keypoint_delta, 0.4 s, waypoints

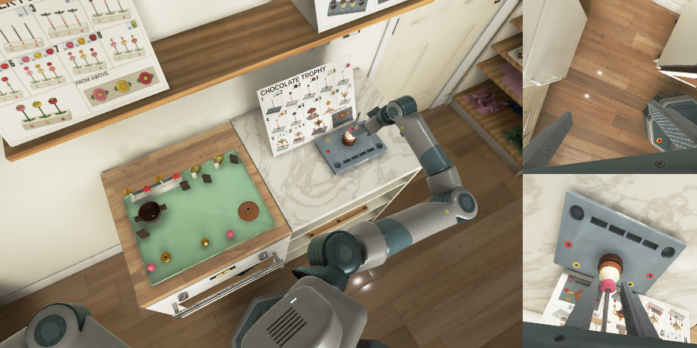R 369 1064 736, -27 91 31, -75 0 -66, 36. L -661 992 -233, 0 100 0, 52 0 85, 128. Base. Camera 2063, -1 89 46, 100 2 0

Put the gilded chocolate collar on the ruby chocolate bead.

R436479447509501508490502479 L500500499500500501500500501 B500500500
